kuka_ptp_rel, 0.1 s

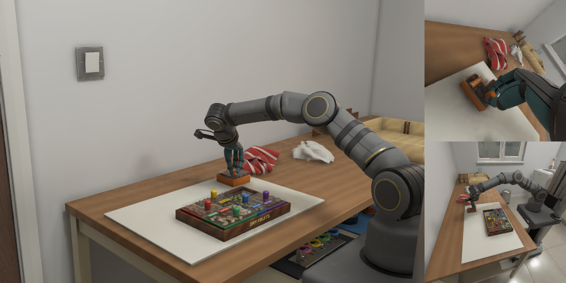R joints 15 56 35 56 -66 81 102, 621 -82 59, 0 0 -100, 17 -99 0, 8, tips 13 30 104, 20 51 106, 5 49 105. Torso joints 449. Base. Camera -282 884 498, 70 -67 -25, -69 -72 1

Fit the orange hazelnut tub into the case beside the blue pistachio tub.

PTP_REL {A1 0.14, A2 -0.52, A3 0.14, A4 0.22, A5 0.05, A6 -0.02, A7 -0.56}
GRIP(0.0)
